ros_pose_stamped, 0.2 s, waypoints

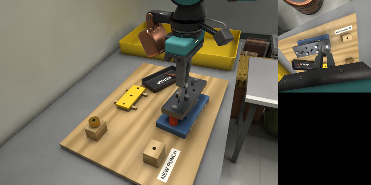R 664 142 194, 0 0 -100, 2 100 0, 13. Camera 511 548 480, 46 -65 -60, -84 -54 -6
pose: {position: {x: 0.6636, y: 0.1425, z: 0.1943}, orientation: {x: -0.010, y: -1.000, z: -0.002, w: 0.000}}
gripper: {position: 0.0128}

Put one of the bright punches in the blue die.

pose: {position: {x: 0.6593, y: 0.0750, z: 0.1998}, orientation: {x: -0.010, y: -1.000, z: 0.001, w: 0.000}}
gripper: {position: 0.0092}
